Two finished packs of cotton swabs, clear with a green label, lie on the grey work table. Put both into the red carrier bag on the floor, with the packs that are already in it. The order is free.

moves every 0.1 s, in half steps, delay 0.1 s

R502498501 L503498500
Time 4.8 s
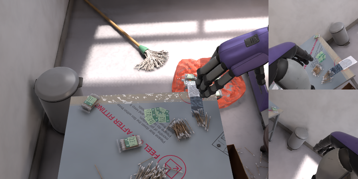C550 R541705578500600500400500501168t526482716i537682718m507683719r478684713l451681680e589690681 L567712433500600500600500499168t526518716i537318718m507317719r478316713l451319680e652727370

Li499500500m500503500
Li496500500m500534497r500518502l500504502
L502498501i493500499m501577474r501572488l503539511
Li492500499m503592433r503602448l510593492
R503498500 Li494499499m503563427r504583408l513603443
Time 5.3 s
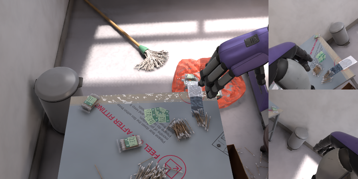C550 R541705578500600500400500501168t526482716i537682718m507683719r478684713l451681680e589690681 L567712433500600500600500499143t526519716i531318718m507381702r478372708l453348690e652727370

Lm503524450r503535423l508562421
Li499500500m501506482r501505461l502515441
Lm501501489l500499479
Lr501500497l501498493
Ll501499495
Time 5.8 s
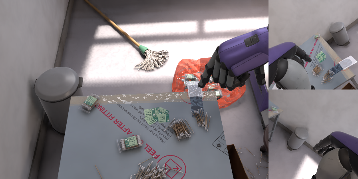C550 R541705578500600500400500501168t526482716i537682718m507683719r478684713l451681680e589691681 L566712433500600500600500499122t526519716i527317717m511424633r482430617l462433609e652727370

Lr500500499l501500497
Lt500498501i500509502l500500498
R504498515e505500524 L490502497498504503500t500490501i500518502e505498496
R507498535e513486549 L473508493494510505500t500487501i500517501e521488485
R509496556e525474578 L457512488491516509500t500487501i500512500e533478479
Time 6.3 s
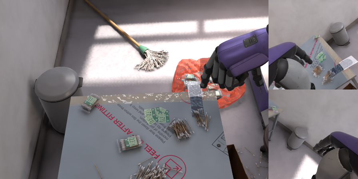C550 R542705580500600501400500501168t526481716i537682718m507683719r478684713l451681680e589689683 L565713433499600498600501497109t526514717i527333720m511424630r483430616l462432605e653726370

R512498568e535466595 L446514485492520511500i500512500e529486484
R514496582e547456611 L437520481489524515500i500513500e520506493
R513498594e560448618 L428524480487528518500t500496498i500512500
R514496602e565458614 L427526479486530519500t500489500i500512500
R516496603e561488604 L425524477486530522500t500488500i500512500
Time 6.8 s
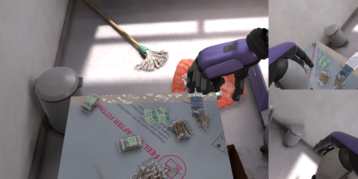C550 R544706601499600501400499501168t526481716i537682718m507683719r478684713l451681680e600676709 L547719428491599487596506473085t527500718i527352719m511424630r483430616l462432605e658723367

R516496601 L427524479486528522500t500488500i500505500e496546512
R514498599 L428524477485528521500t500489500i500504500e491548516
R514500599 L429528478485528521500t500489500
R516500601 L429526478485528521500t500489500
R516498601 L429524478485528521500t500499500i500503500
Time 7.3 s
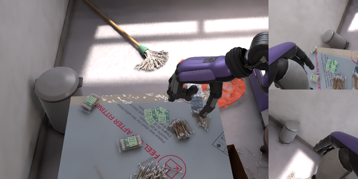C550 R548706628499600499400499501168t526481716i537682718m507683719r478684713l451681680e616677734 L526726421472594479583513445061t527481718i527362719m511424630r483430616l462432605e656730369

R514500599e556524563 L429526478483528520500t500492499i500511499m500500496r500499497l501499497
R514500597e554520555 L429528475484528518500t500496500i499500500m499500500r500499500l501500500
R514498592e552524551 L429526475486530519500t500499500i500497500r500500501
R511496580e545520540 L429524475485530521500t500500501m500500502
R510500567 L429528475483528520500t500499500i500498500
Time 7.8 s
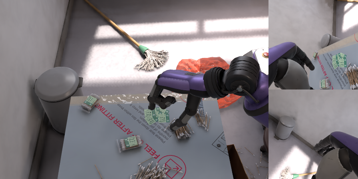C550 R551706654499600499400499501168t526481716i537682718m507683719r478684713l451681680e634682753 L505732415453585477561513422054t526475718i526364719m510424630r483430615l463432604e653735372

R508500550 L424528475484528518500
R507498535 L424528475484528518500
R504496518 L427526474484526518500
R502496507 L430526474484524518500
L438522477487522515500
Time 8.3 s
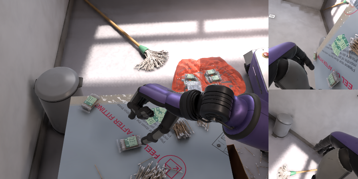C550 R553706664500600499400500501168t526481716i537682718m507683719r478684713l451681680e643685760 L484739409436574481535507407053t527473718i526363719m511424630r483430616l463432604e644739379

L447518481488518513500
L459512485490512510500
R503498500 L470508490492506507500
L484504495494502505500
L496500499
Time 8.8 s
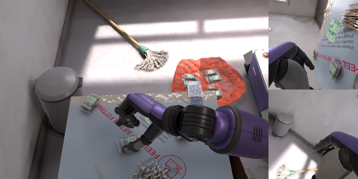C550 R553706664500600500400500501168t526481716i537682718m507683719r478684713l451681680e643684760 L471743405428568486520502402053t527473718i526363719m511424630r483430616l463432604e634738386

hold
hold
hold
hold
hold
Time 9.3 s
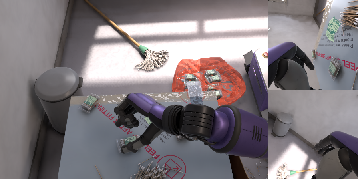C550 R553706664500600500400500501168t526481716i537682718m507683719r478684713l451681680e643684759 L471743404427567485521500402053t527473718i526363719m511424630r483430616l463432604e634739386

R503496500 L504496501
hold
L503496500
R503498500
hold
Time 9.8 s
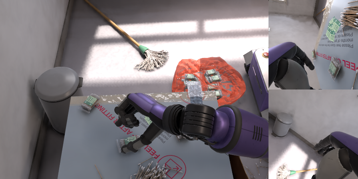C550 R553706664500600500400500501168t526481716i537682718m507683719r478684713l451681680e643684759 L471743404427567485521500402053t527473718i526363719m511424630r483430616l463432604e634739386

L505504504
L511518508502498501500
L515538513
L517554517500496500500
L515560516
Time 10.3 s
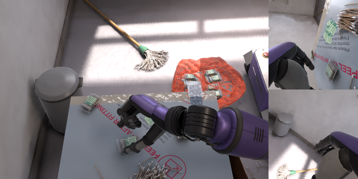C550 R553706664500600500400500501168t526481716i537682718m507683719r478684713l451681680e643684759 L473749406427567484522501403053t527473718i526363719m511424630r483430616l463432604e637742385

R503496500 L513554509
L509548504
L504540501
L502530501
L503520500
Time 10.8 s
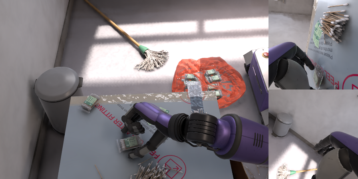C550 R553706664500600500400500501168t526481716i537682718m507683719r478684713l451681680e643684759 L475762409427566483524501403053t524473717i526363719m511424630r483430616l463432604e643750384

L503518500
hold
Lt505501501
Lt506501501
Lt507501501i502500501
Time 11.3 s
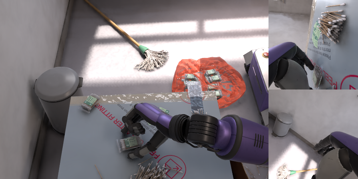C550 R553706664500600500400500501168t526481716i537682718m507683719r478684713l451681680e643684759 L475762409427566483524501403053t522473717i525363719m511424630r483430616l463432604e644750384

L500512500t505493500i501507500
L501504498t504488500i501512500
L503498500i501513500
L506498502t503488500i501513500
L508500503t503490500i501512500
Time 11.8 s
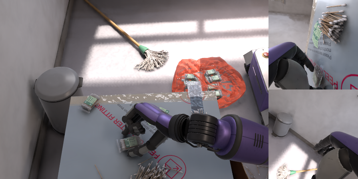C550 R553706664500600500400500501168t526481716i537682718m507683719r478684713l451681680e643684759 L475762409427566483523501403038t524463718i526374719m511424630r483430616l463432604e644750384

Lt502490500i500513500
Lt502490500i500506500
L501502498t502494500i500506500
Lt502499500i500503500
Lt502498499i500505499m500500498r500500498l500499498
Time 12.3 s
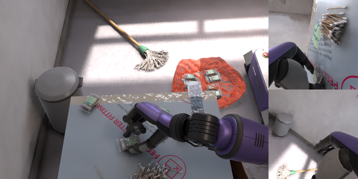C550 R553706664500600500400500501168t526481716i537682718m507683719r478684713l451681680e643684759 L476762409427567483523501403021t525451718i526385720m511424630r483430616l463432604e644750384

Li501506499m500500496r500499496l500499496
Lt502497500m500500495r500499495
Lm500500496l501500497
hold
hold
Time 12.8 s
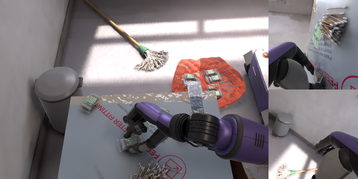C550 R553706664500600500400500501168t526481716i537682718m507683719r478684713l451681680e643684759 L476762409427567483523501403018t525451718i527389720m511424624r483429611l463431600e644750384

Lt501497499m500500499r500500499
hold
Lt501498500m499500500
Lt501498500r500500501l500500501
Li500502499
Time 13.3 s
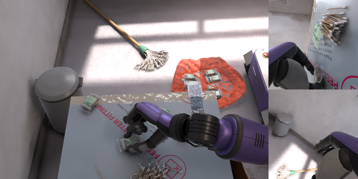C550 R553706664500600500400500501168t526481716i537682718m507683719r478684713l451681680e643684759 L476762409427567483523501403017t525449717i527389720m511423624r483429610l463431599e644750384

L503500500r499500500l501500500
L503494500t501499500i500502500e487496508
L503484500m500500501
L506472499t501498500
L509464501
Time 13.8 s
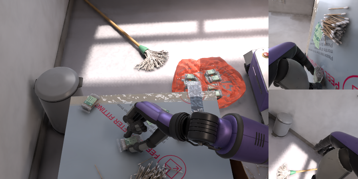C550 R553706664500600500400500501168t526481716i537682718m507683719r478684713l451681680e643684759 L476760409428567483523501403016t526449718i527390720m511424624r482429610l463431600e644749383

L513458502r500499501
L516456505l500500501
L521456505m500500501r500500501
L521462505m500500502r500500501
L518472503r500500501l501500501
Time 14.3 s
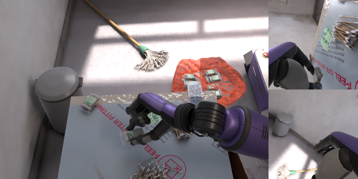C550 R553706664500600500400500501168t526481716i537682718m507683719r478684713l451681680e642684759 L480749410428567483524501403015t526449718i527390720m511424625r483429611l462431601e645745381

L512480504r500500501
Lm500500501r500500501l501500501
L503496500r500500501
hold
Lm500500501
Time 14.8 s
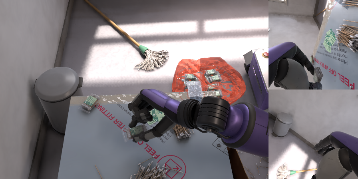C550 R553706664500600500400500501168t526481716i537682718m507683719r478684713l451681680e643684759 L482746411428567483523501403015t526448718i527390720m511424627r483429613l463431602e645744380

L502498507500498500500r500500501
L506496526500496500500l500500501
L508496550500494500500
L510494571502492501500
L510492584503490500500l501500500
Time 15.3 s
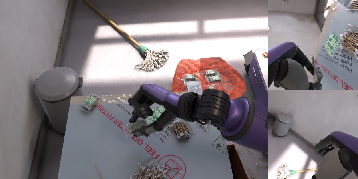C550 R553706664500600500400500501168t526481716i537682718m507683719r478684713l451681680e643684759 L483746418429567481527501404015t526448718i527390720m511424627r483429614l462431603e645744380

L512492598503488500500
L514490607501488498500
L515492612502488501500
L515492612502490501500
L517498612503490500500
